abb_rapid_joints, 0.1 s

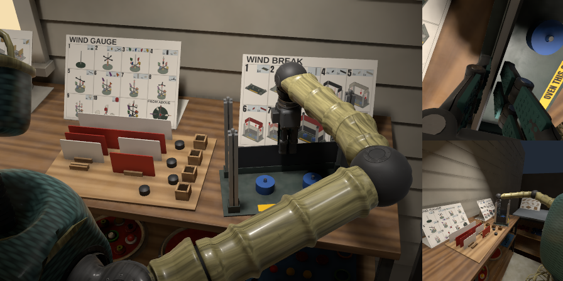R joints 107 43 71 90 102 83 -76, 829 -245 105, -1 -1 -100, -87 -50 1, 16. Torso joints 516. Base. Camera -322 -611 1040, 70 38 -61, 45 -89 -3
MoveAbsJ [107.0,42.6,70.7,89.5,102.4,83.3,-76.0], vmax, fine, tool0;
g_MoveTo 16.0;
Set_torso [515.8];
Set_base [0.0,0.0,0.0];

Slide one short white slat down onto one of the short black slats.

MoveAbsJ [107.4,42.6,70.8,89.6,102.6,83.7,-75.9], vmax, fine, tool0;
Set_base [0.1,0.0,0.0];
